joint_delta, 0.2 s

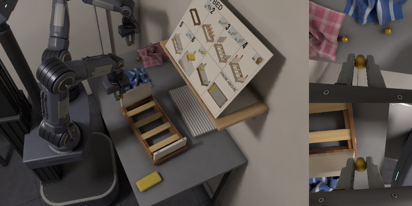R joints -51 22 -14 114 -12 57 117, 326 -29 947, -1 0 -100, -95 -31 1, 19. L joints 60 32 67 98 -51 76 -53, 438 345 932, 0 -1 -100, -95 -31 0, 19. Torso joints 461. Base. Camera 320 -866 2019, 12 58 -81, 98 -20 1

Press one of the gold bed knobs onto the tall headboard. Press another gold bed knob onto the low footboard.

R550476477504483503435481 L457489502497518519534482 B500500500
